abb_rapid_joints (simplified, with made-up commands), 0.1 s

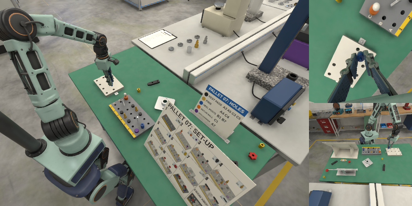R joints -56 22 -49 114 21 52 65, 439 110 968, 1 1 -100, -93 -36 -1, 19. Torso joints 335. Base. Camera -94 -503 1655, 56 31 -77, 47 -88 -2
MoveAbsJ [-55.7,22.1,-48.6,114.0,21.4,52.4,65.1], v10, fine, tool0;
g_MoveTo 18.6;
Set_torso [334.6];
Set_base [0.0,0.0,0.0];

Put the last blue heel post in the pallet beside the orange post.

MoveAbsJ [-55.3,16.5,-51.7,120.6,17.0,50.4,62.8], v300, fine, tool0;
g_MoveTo 0.0;
